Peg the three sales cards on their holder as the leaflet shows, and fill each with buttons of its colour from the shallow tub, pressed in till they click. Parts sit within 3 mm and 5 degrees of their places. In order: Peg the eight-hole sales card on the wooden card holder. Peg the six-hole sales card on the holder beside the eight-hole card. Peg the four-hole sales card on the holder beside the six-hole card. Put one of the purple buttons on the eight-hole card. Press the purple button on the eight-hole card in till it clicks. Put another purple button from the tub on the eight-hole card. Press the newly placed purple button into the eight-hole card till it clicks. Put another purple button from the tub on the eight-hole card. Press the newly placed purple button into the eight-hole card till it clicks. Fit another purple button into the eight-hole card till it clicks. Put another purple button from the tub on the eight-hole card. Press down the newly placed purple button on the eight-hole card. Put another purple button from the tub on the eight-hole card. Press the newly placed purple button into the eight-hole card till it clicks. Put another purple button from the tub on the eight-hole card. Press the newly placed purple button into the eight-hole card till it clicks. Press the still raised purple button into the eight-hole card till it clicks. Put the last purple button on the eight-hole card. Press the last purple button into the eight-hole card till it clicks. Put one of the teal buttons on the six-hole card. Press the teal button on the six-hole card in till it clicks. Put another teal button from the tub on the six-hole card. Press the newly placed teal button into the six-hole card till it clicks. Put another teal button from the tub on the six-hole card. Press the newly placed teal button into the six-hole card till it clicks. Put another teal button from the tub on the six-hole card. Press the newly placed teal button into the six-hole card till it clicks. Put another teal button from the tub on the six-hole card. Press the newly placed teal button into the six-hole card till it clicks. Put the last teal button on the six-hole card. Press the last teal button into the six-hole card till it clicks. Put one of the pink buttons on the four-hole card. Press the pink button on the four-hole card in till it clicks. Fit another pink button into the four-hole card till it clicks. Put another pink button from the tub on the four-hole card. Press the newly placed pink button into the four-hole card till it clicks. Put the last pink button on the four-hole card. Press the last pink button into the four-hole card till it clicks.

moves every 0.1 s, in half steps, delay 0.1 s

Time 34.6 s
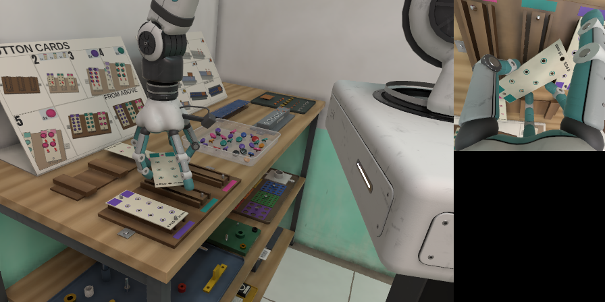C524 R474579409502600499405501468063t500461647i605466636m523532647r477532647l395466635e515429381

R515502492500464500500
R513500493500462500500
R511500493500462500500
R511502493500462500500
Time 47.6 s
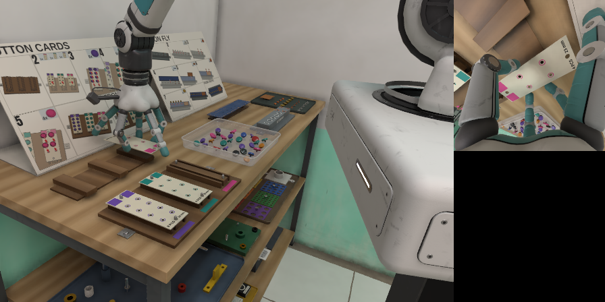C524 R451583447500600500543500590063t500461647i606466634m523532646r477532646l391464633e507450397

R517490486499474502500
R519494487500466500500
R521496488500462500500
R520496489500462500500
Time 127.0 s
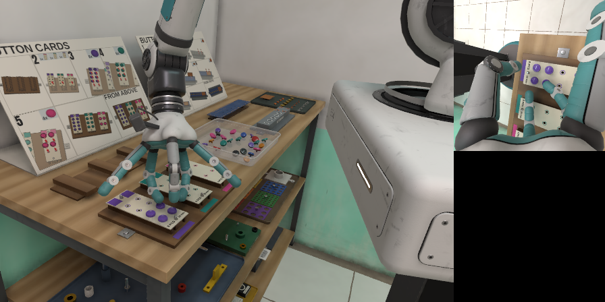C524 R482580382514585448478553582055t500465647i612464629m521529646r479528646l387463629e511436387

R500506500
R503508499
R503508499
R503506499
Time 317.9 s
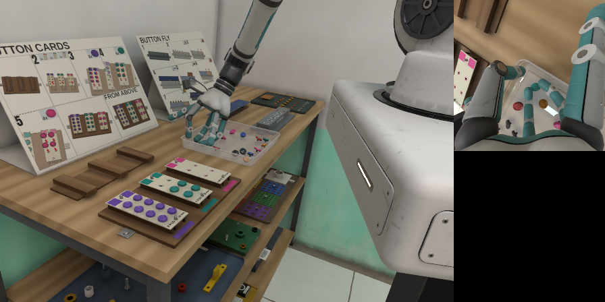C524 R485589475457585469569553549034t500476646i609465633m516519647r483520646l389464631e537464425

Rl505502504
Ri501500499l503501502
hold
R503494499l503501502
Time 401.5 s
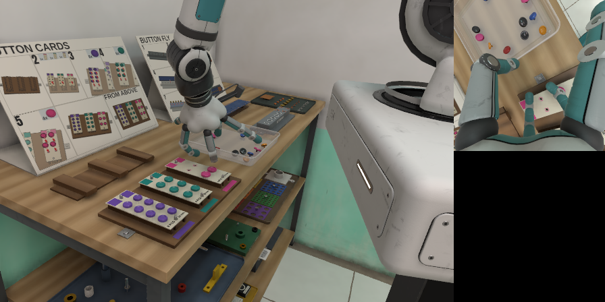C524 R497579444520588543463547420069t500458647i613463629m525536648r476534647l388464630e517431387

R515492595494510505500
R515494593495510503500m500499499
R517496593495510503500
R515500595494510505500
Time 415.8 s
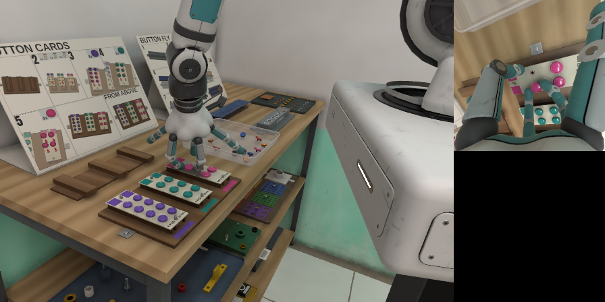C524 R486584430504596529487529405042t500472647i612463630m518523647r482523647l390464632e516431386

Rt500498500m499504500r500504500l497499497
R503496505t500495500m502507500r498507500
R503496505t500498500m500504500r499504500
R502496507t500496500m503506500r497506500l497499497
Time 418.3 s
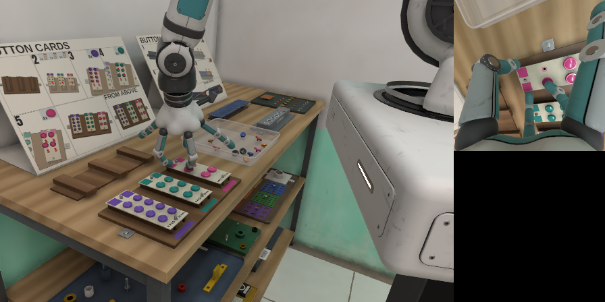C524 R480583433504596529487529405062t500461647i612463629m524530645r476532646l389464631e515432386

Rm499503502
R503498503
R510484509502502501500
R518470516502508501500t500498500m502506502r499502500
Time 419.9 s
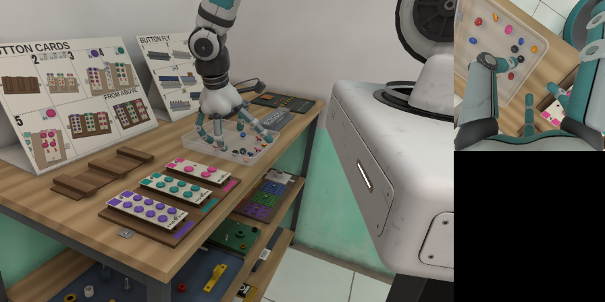C524 R508576451524594526428535440072t500456647i612463629m526536646r474535646l389464631e526430394

R544498526506538502500
R544498526506536502500
R546498527506536502500
R546498527506538502500
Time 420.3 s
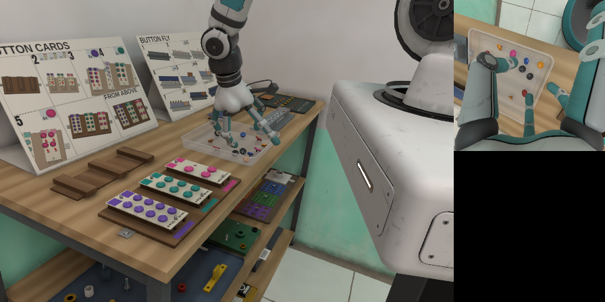C524 R519575458530593521413536467072t500456647i612463629m526536646r474535646l389464631e530431399

R544500526506538502500
R544500528506536502500
R545498529507536504500
R545498529507536504500
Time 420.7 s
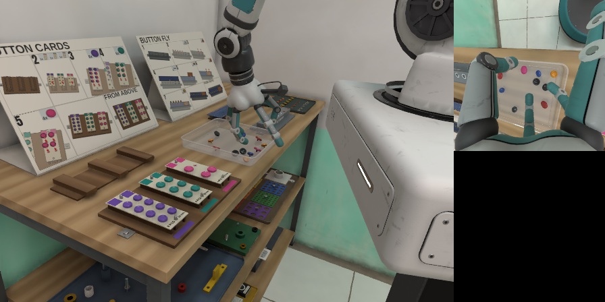C524 R528576464533593516406535494072t500456647i612463629m526536646r474535646l389464631e535433404

R545500529507538504500
R546504527507538504500
R544504528507536504500
R540508525505534504500
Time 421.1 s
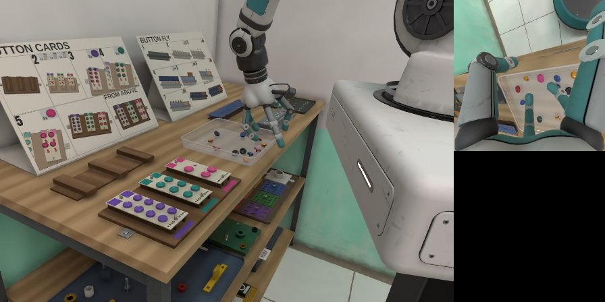C524 R537576470534593512407531518072t500456647i612463629m526536646r474535646l389464631e538435407

R533512521505532504500
R528514517505526504500
R520520510503514503500
R514522509
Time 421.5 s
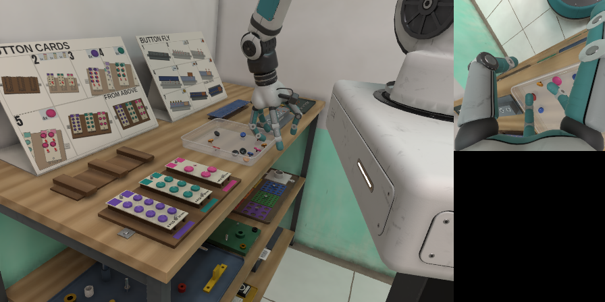C524 R544580475533594507412528539072t500456647i612463629m526536646r474535646l389464631e542439413

R508514502
hold
hold
R501498498
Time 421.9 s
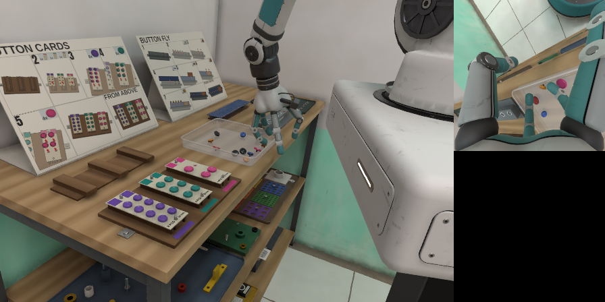C524 R544582475533594508412528539072t500456647i612463629m526536646r474535646l389464631e543441414

hold
R500502500
R500506500
R500514500
R501518498
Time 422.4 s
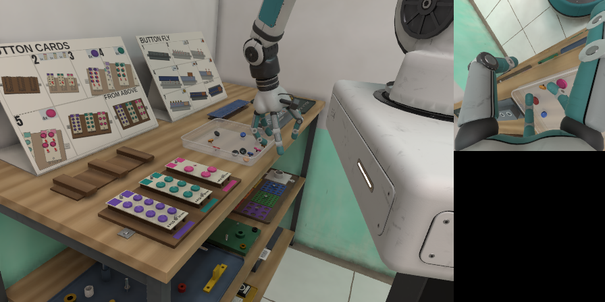C524 R544583476533594508412528539072t500456647i612463629m526536646r474535646l389464631e543441414

R501518498
R499512497
R495506494
R490502493
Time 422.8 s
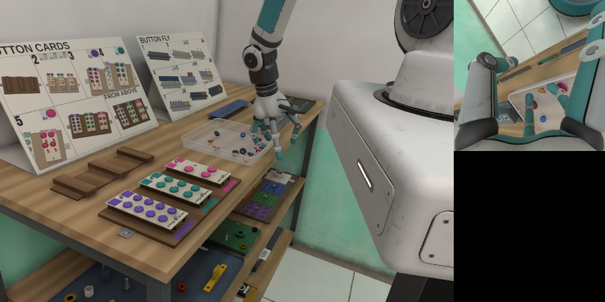C524 R544587476533594508412528539072t500456647i612463629m526536646r474535646l389464631e542444416

R488500492
R488498492
R488498492
R490498493
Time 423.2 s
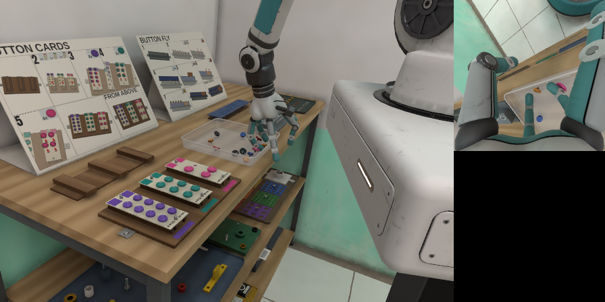C524 R542587475533594508412528539072t500456647i612463629m525535646r474535646l389464631e540444416

R497496495
R504492499
R506476500
R504462499
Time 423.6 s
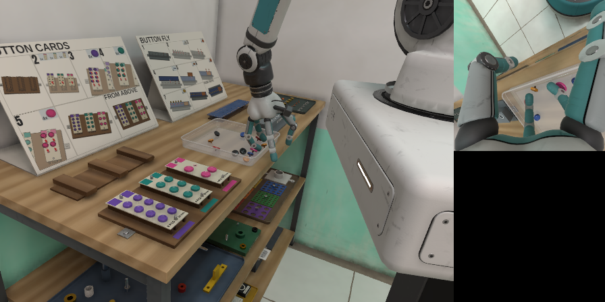C524 R541587474533594508412528539072t500456647i612463629m526535646r474535646l389464631e540444415

R503470499
R501488498
R501498498501500498500
hold
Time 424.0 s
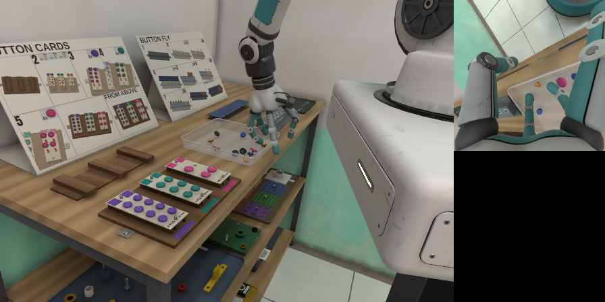C524 R541582474533594508412527539072t500456647i612463629m526536646r474535646l389464631e541440413

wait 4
R501498496
hold
hold
hold
R499494497498494499500
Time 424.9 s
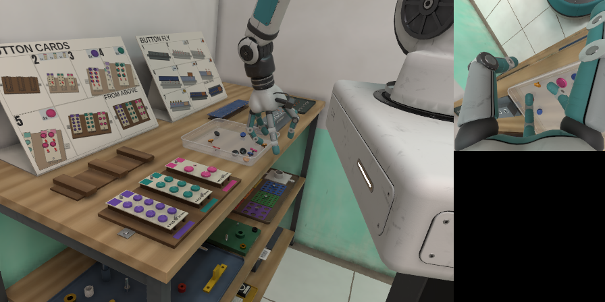C524 R541582474534594508412528539072t500456647i612463629m526536646r474535646l389464631e541440413

R495492496495486496500t500502500m499499500r501499500l499499498
R492492498492476493500t500505500m498496500r503497500
R490494497492468493500
R489494496492466491500t500505500m498496500r503497500
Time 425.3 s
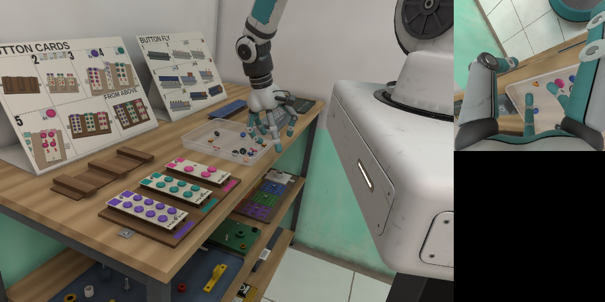C524 R540581474535593508410532529069t500458647i612463629m525535646r475534646l390464632e540440413

R487494494490466491500t500504500m497497500r502496500
R487496494490466493500t500507498i499500501m496495499r503495499l497499497
R487498496492466493500t500501500i501500500m499500500r500499500l496499496
R487498494494466494500t500502500m499499500r501499500
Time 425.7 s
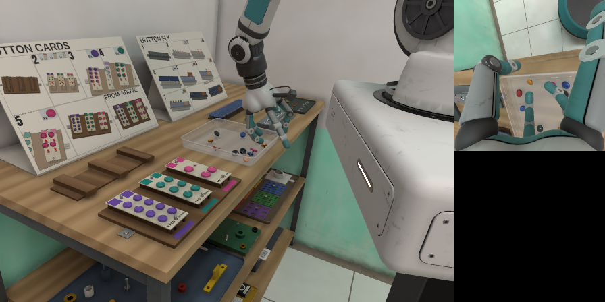C524 R538580474538592511408538503058t500464646i612463629m522530646r478530646l392464633e537440411

R487500494494464494500t500498501
R485500493494464494500m500500501
R485500493495466494500
R487500494495466494500
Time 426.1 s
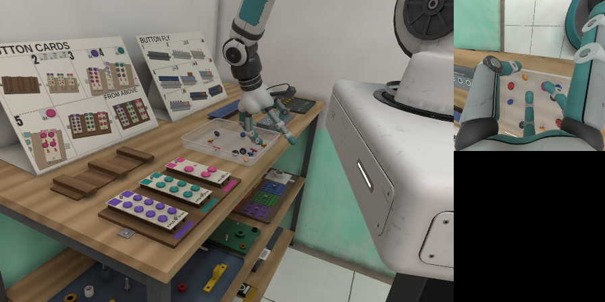C524 R534580473539591516412542477056t500464646i612464630m521529646r479529646l391465633e535440410

R489502495495466496500
R491504495497468497500
R493504496499474497500
R495504496498482499500
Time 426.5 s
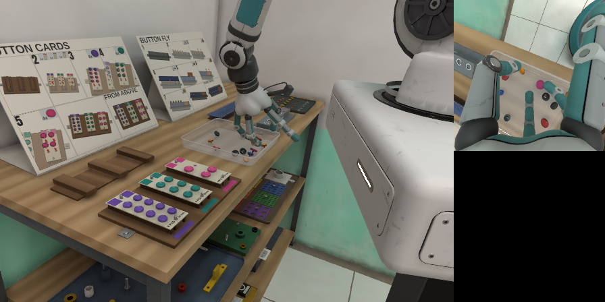C524 R532581472537590523422544455057t500464646i611464631m521530647r479529646l391465633e533439409

R496504499500488500500
R499502497500494500500
hold
hold
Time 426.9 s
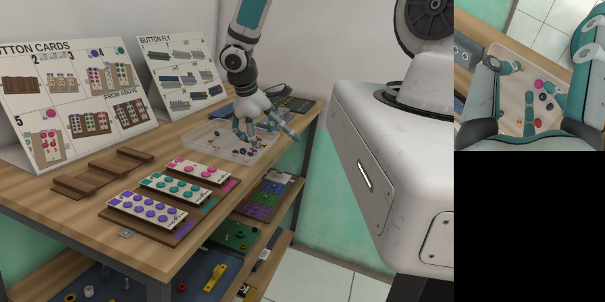C524 R530582472535590526428544447057t500464646i611464631m521530647r479529646l391465633e533439408

hold
R508512502
R510526507500498500500
R506526506
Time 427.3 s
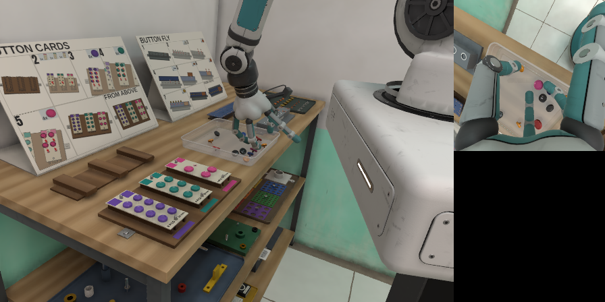C524 R531584473535590526427544447057t500464646i611464631m521530647r479529646l391465633e533440409

R502514501t500501500m499498499
R499508496
R498504493t500503499i499500500m498497499r501499500l497499498
R498502493t500501500i501499498m499499500r500500501l496499496
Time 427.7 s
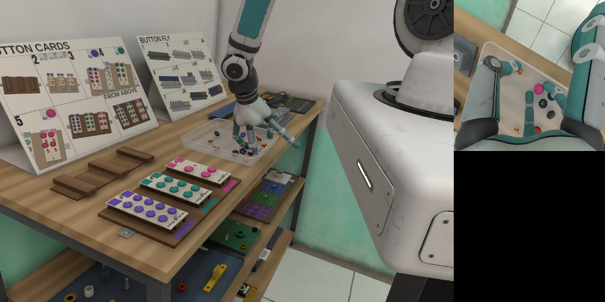C524 R531588473535590526428544446055t500465646i611464631m521528646r479529646l391465633e532443411

R498502493t500504500i502499498m498497500r502497500l496499496
R497502495t500506501m496495501r504495501
Rt500510500m494492500r506493500
Rt500507500m494492500r507492500
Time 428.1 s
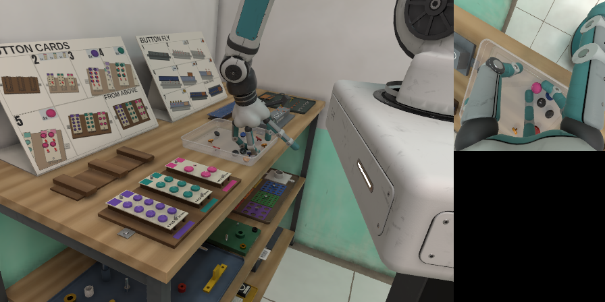C524 R530588472535590526428544446043t500471647i611464630m518524647r482524647l388463629e532443411

Rt500500499i500500499m499500499r501500499l502501502
R501498498i498501502l504501504
Ri497501502l505501504
Ri498501501l506502505
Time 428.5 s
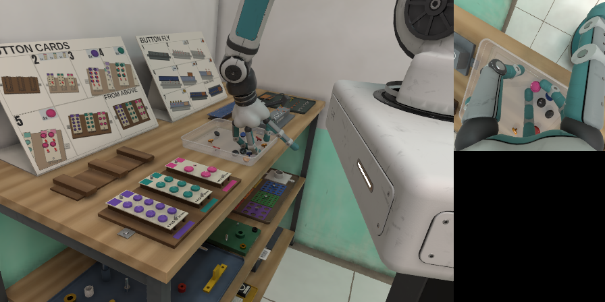C524 R530589472535590526428544446042t500472646i609464632m518523646r482523646l389464631e532443411

Rt500502500m498499500r502499500l504501503
Ri501500499l504501503
hold
Rm498499499r502499499l502501502
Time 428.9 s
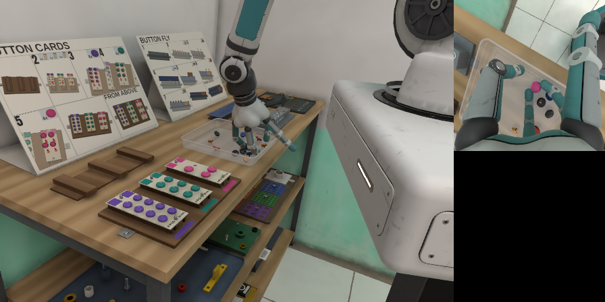C524 R530589472535590526428544446041t500473646i604466637m518523647r482524647l395465635e531444411

hold
hold
Ri503499497
hold
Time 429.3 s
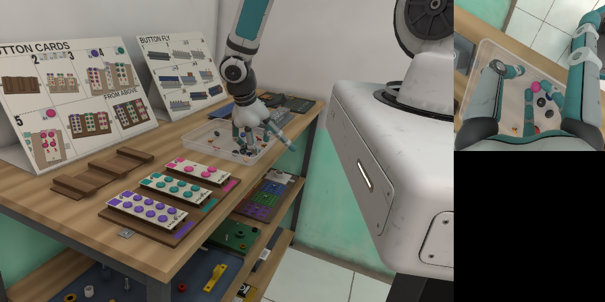C524 R530589472535590526428544446040t500474646i604466637m517523646r482523646l396466637e531443411

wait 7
R501496496
R501494498
R501492498
R503486499
R503476499
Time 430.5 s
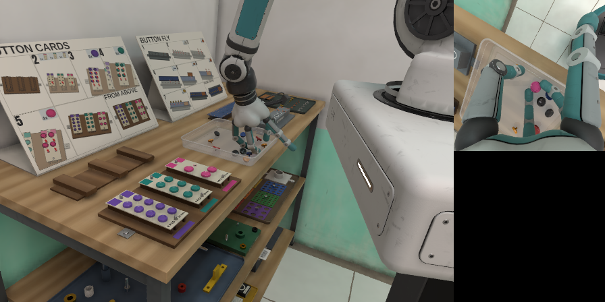C524 R530588472535590526428544446040t500474646i603467638m517523646r482523646l396466637e532443411

R501470498
R501478498
hold
hold
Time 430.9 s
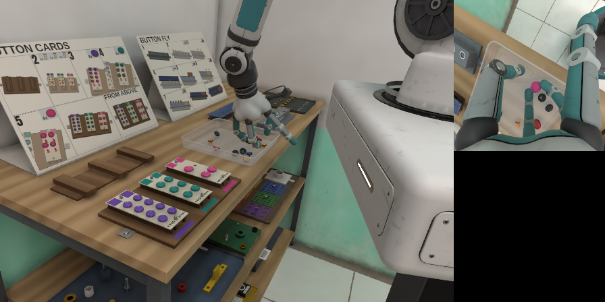C524 R530583472535590526428544446040t500474646i603467638m517523646r482523646l396466637e533440409

hold
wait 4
R490484486
R477470474503498499500
R455468455504494495500
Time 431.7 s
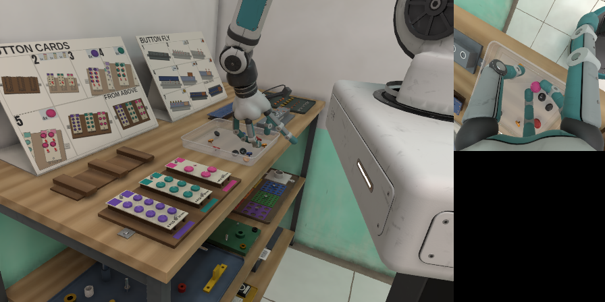C524 R530582471535590526428544446040t500474646i603467638m517523646r482523646l396466637e532439408

R441474440504492493500
R431482432504492493500
R432486431506494495500
R431492432506494495500
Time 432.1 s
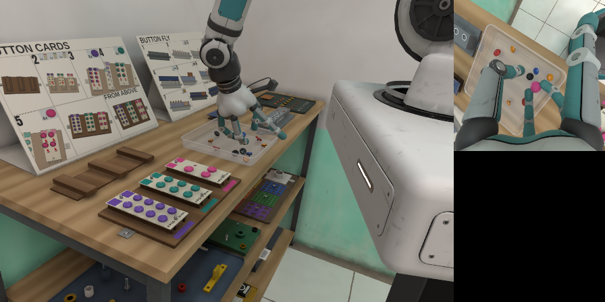C524 R518577460538587531433549444040t500474646i603467638m517523646r482523646l396466637e526434399

R432496431504494495500
R431502432504492495500
R433504433504492495500
R441508440504494495500
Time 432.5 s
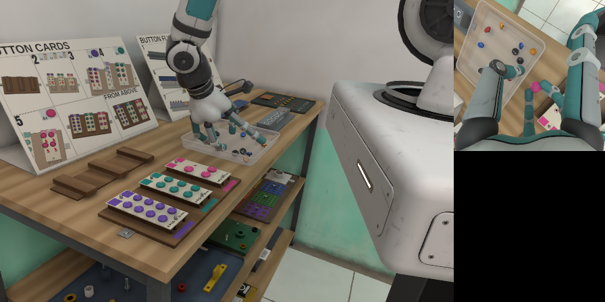C524 R503576446539585536437553443040t500474646i603467638m517523646r482523646l396466637e516434390

R450512451504494495500
R468516467
R481516479
R494510492500500500500
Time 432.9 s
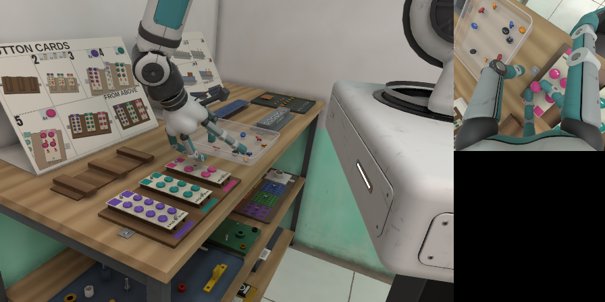C524 R492579435541582540442557442040t500474646i603467638m517523646r482523646l396466637e507438384

hold
hold
hold
hold
hold
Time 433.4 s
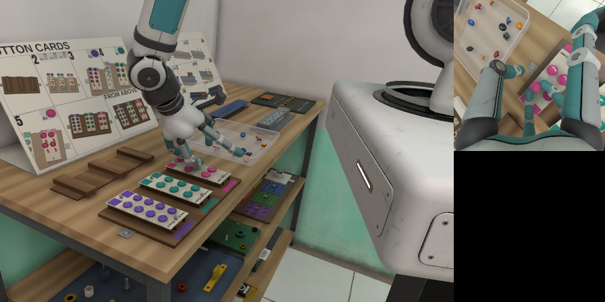C524 R491580434541582540442557442040t500474646i603467638m517523646r482523646l396466637e506439384

R502500501
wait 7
R502506501
R502512501
R502514501
R502508501
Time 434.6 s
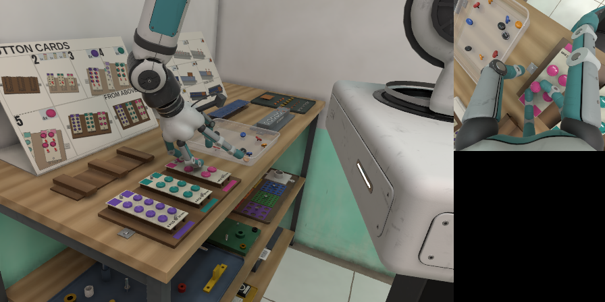C524 R491582435541582540442557442040t500474646i603467638m517523646r482523646l396466637e505440384

R502504501
Ri504499497
Rt500499500m499500500r501500500l498499498
Rt500497500i509497492m500501500r500502500l494498495
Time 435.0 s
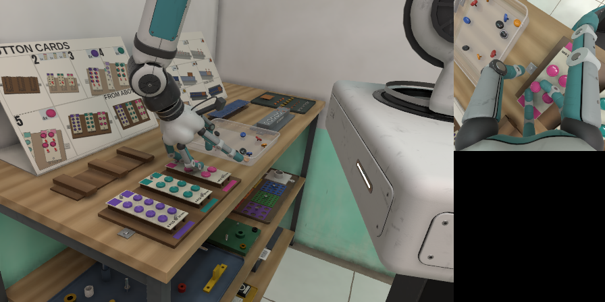C524 R491583435541582540442557442040t500474646i603467638m517523646r482523646l396466637e505441385

R502496501t500492501i507498494m503505501r498505501l492497493
R503496503t500496501i507498494m501503501r500503501l493498494
R507494504t500495501i504499496m502506501r498505501
R507492504t500494500i503499497m504508500r495508501
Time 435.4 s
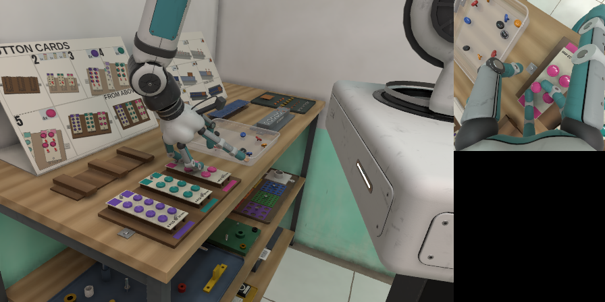C524 R491583435541582540442557442047t500468647i610465632m519525647r481525646l389464631e505441385

Rt500493500m505508500
Ri504498496m504504500r497504500
Rm502502500
Ri503499497r498502500
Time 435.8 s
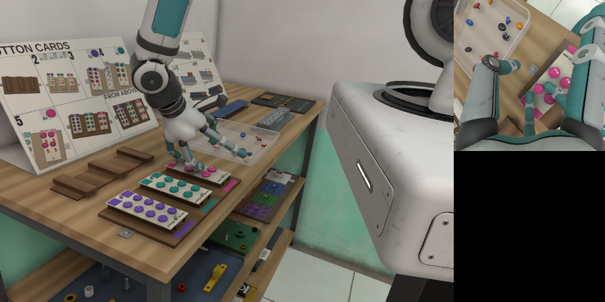C524 R492582436541582540442557442060t500461647i611464631m522531647r478531647l388464630e506440385

R502498501i500500499
R504488501
R506480502i501500499r499502500
R506482502i504499496
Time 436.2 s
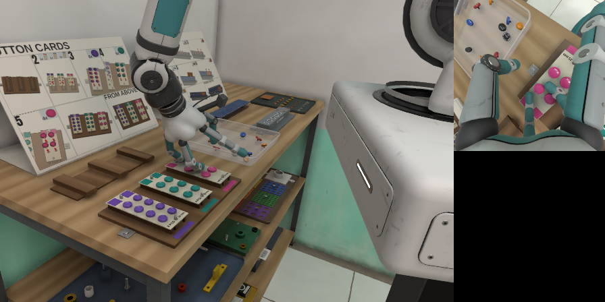C524 R492581436541582540442557442063t500461647i611464631m523532647r477532646l388464630e506439385

R501488503499500502500i504499496r501500500
R486496517496500505500
R475500528493500508500i503499497
R481504521i502499498r500499500
